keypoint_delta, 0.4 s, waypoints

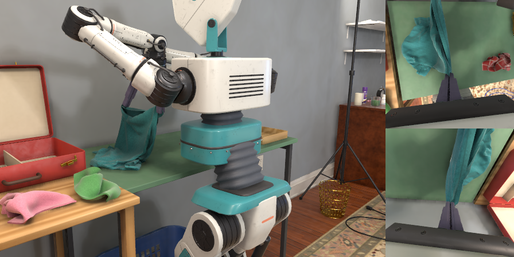R -298 200 1510, -44 89 12, -65 -22 -73, 2. L -127 199 1316, 2 97 23, 71 -17 68, 2. Base. Camera 421, 0 20 98, 100 0 0

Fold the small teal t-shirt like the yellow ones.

R510519513507502499513505505 L514521516499500494505499500 B500500500
